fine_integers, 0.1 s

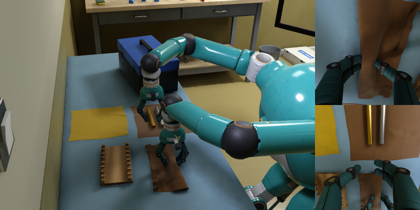R 555 -185 86, -2 0 -100, -100 0 2, 30, tips 0 -24 146, 12 23 147, -12 24 147. L 518 9 20, -2 0 -100, 100 0 -2, 29, tips 0 25 146, 12 -21 147, -12 -21 147. Base. Camera 736 892 788, -16 -85 -51, -98 19 0
55548,-18455,8641,22141,-22080,-188,3020,0,-2403,14572,1151,2302,14673,-1152,2351,14653,51793,924,2019,-22144,-22072,167,2901,0,2527,14573,1151,-2099,14718,-1152,-2070,14699,0,0,0

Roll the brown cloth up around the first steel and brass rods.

55566,-18454,8633,22141,-22078,-191,2984,0,-2431,14575,1152,2356,14686,-1151,2339,14658,51801,954,1883,-22132,-22062,176,1082,0,643,14000,1151,-699,14256,-1152,-690,14247,-2,-2,0
